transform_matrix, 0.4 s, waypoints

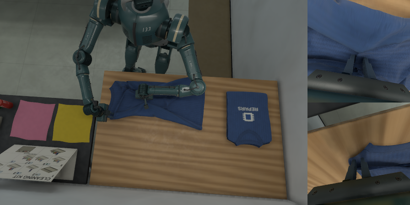R 578 -31 797, -11 36 -93, -95 -30 0, 14. L 391 137 799, 0 -1 -100, 30 -96 1, 25. Base. Camera 646 311 2018, -20 -9 -98, -36 93 -1
right matrix: 0.275 -0.955 -0.110 0.578 -0.883 -0.297 0.363 -0.031 -0.380 -0.002 -0.925 0.797; gripper: 0.014
left matrix: 0.955 0.296 0.000 0.391 0.296 -0.955 -0.014 0.137 -0.004 0.013 -1.000 0.799; gripper: 0.025
base: 0.000 0.000 0.000

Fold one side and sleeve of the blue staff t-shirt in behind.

right matrix: 0.274 -0.955 -0.112 0.578 -0.884 -0.296 0.362 -0.031 -0.379 0.000 -0.925 0.794
left matrix: 0.955 0.295 -0.001 0.392 0.295 -0.955 -0.009 0.133 -0.004 0.008 -1.000 0.797; gripper: 0.009
